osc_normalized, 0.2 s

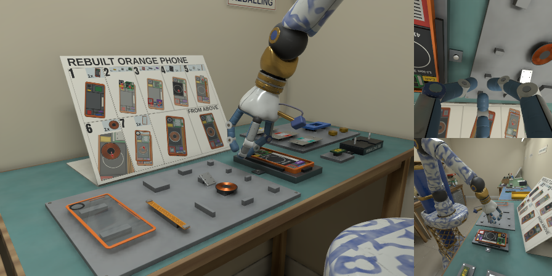R 520 62 53, 25 23 -94, 0 97 24, 17, tips 0 -18 145, 14 8 144, -14 8 144. Camera -64 429 265, 87 -42 -26, -43 -90 0

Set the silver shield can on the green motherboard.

[-0.115, 0.225, -0.006, -0.028, -0.154, -0.151, 1.00, 0.000, 0.057, -0.029, -0.069, -0.040, -0.043, 0.066, -0.037, -0.043]
